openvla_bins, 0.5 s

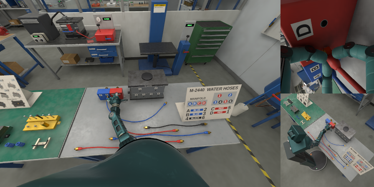R -253 35 884, -40 -31 87, -42 90 12, 13, tips 0 -9 131, 16 9 136, -15 9 136. Base. Camera 767, 0 -63 -78

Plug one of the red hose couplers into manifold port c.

128 121 133 128 128 127 0 128 128 128 128 128 128 128 128 128 127 128 128
